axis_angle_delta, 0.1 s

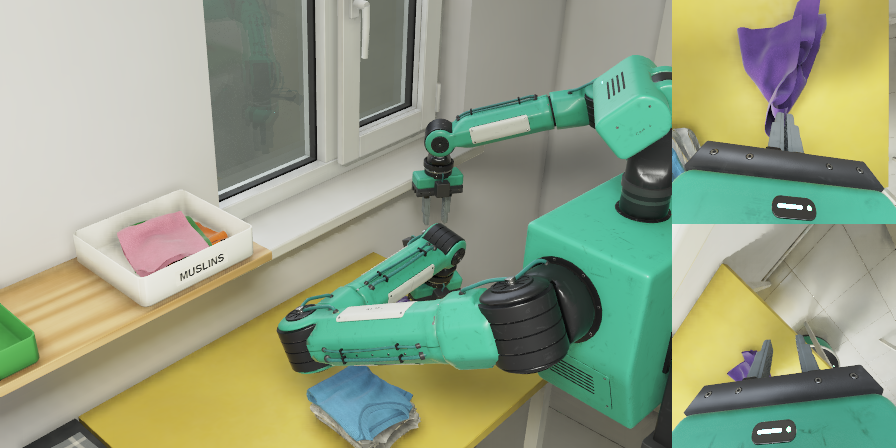R 682 -257 942, 0 0 -100, -50 -87 0, 34. L 501 -34 857, 22 -6 -97, -31 -95 -1, 2. Base. Camera -458 1077 1907, 65 -58 -49, -67 -75 0

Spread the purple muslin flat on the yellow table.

right position: 0.0 0.0 0.0
left position: -1.7 0.5 -1.4; rotation: -0.13 -0.99 -0.05 0.9; gripper: 0.4
base: 0.0 0.0 0.0
